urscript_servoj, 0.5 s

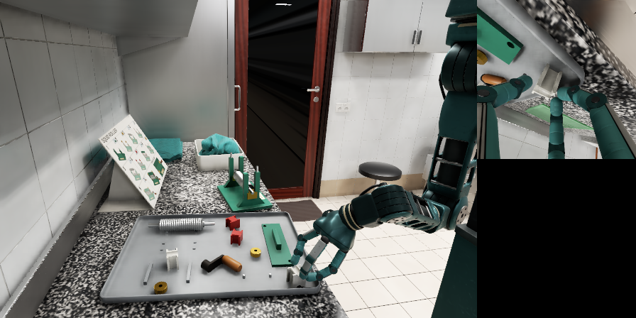R joints -112 -8 124 -46 -90 -76, 41 362 889, -9 57 -82, -99 -17 0, 28, tips 0 -46 152, 9 5 152, -9 5 153. Torso joints 703. Base. Camera -470 617 1358, 93 -17 -33, -18 -98 1
servoj([-1.9511, -0.1468, 2.1693, -0.8091, -1.5780, -1.3309])
rq_move(206)
set_thumb([0.000, -0.046, 0.152])
set_index([0.009, 0.005, 0.152])
set_middle([-0.009, 0.005, 0.153])
set_torso([0.703])
set_base([0.000, 0.000, 0.0000])

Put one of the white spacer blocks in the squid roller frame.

servoj([-1.9365, -0.1327, 2.1025, -0.8031, -1.5311, -1.3007])
rq_move(207)
set_thumb([0.000, -0.047, 0.152])
set_index([0.008, 0.005, 0.152])
set_middle([-0.009, 0.006, 0.153])
